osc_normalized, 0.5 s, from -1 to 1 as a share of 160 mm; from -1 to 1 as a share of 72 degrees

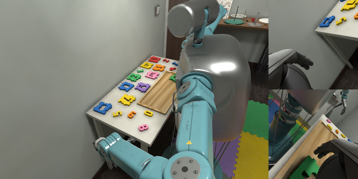R 159 -432 53, 0 2 -100, 28 96 2, 96, tips 15 -14 122, 21 108 122, 4 109 124. L 409 381 104, 0 1 -100, -88 48 0, 96, tips 15 12 123, 21 -106 124, 4 -106 125. Base. Camera 128 711 766, 28 -74 -61, -95 -31 -7

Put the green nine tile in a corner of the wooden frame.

[0.142, 0.073, -0.080, 0.010, -0.010, -0.117, -1.00, 0.000, -0.006, -0.001, 0.000, 0.000, 0.000, 0.000, 0.000, 0.000, 0.000, 0.000, 0.000, 0.000, 0.000, 0.000, -1.00, 0.000, 0.000, 0.000, 0.000, 0.000, 0.000, 0.000, 0.000, 0.000, 0.000, 0.000, 0.000]
